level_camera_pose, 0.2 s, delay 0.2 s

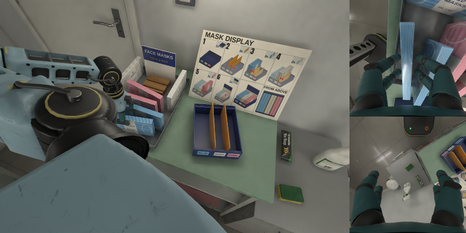R 407 234 40, 0 100 0, -62 0 78, 112, tips 19 -66 131, 19 66 131, -19 66 131, -19 -66 131. L -195 539 381, -1 100 -1, 18 1 98, 28, tips 19 22 131, 19 -22 131, -19 -22 131, -19 22 131. Base. Head 51 54. Camera 640, 0 81 58, 100 0 0
R602559260500600500438500578112t500500500i500500500m500500500r500500500 L451635345499600499518501598028t500500500i500500500m500500500r500500500 B500500500 E500500

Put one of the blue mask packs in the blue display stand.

L451635345499600500518500598016t500495500i500506500m500505500r500496500
